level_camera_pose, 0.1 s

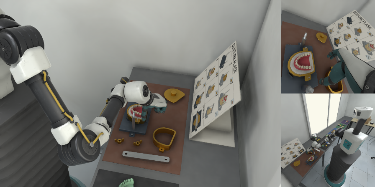R 83 914 908, -1 100 3, 77 -1 63, 81, tips 15 -1 124, 24 94 126, 6 95 125, -10 41 61, -22 40 57. Base. Camera 999, 2 66 75, 100 -4 0
R521729477499600503577499563081t500500500i500500500m500500500r500500500l500500500 B500500500

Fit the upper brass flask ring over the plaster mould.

R529731470501600501593499536081r500500502l500500502
